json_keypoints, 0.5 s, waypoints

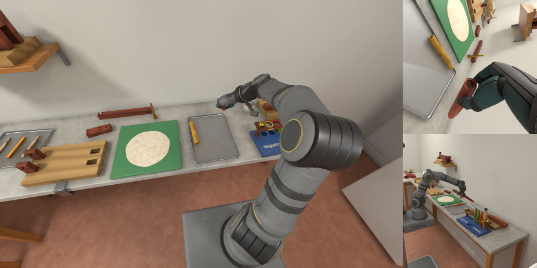R 538 -46 166, 52 -10 -85, 20 98 0, 10, tips 13 23 105, 12 55 105, 6 36 57. Base. Head -10 50. Camera 15 145 630, 63 -11 -77, -17 -99 0
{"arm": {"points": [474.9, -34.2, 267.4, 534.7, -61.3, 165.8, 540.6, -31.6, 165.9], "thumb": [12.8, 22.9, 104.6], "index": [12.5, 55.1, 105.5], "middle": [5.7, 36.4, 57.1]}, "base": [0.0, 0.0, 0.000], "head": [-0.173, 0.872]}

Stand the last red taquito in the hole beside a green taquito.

{"arm": {"points": [494.8, -50.8, 308.5, 519.5, -90.3, 197.5, 533.8, -76.3, 197.5], "thumb": [12.9, 27.5, 103.1], "index": [13.8, 49.1, 104.0], "middle": [5.7, 36.4, 57.0]}, "head": [-0.171, 0.872]}
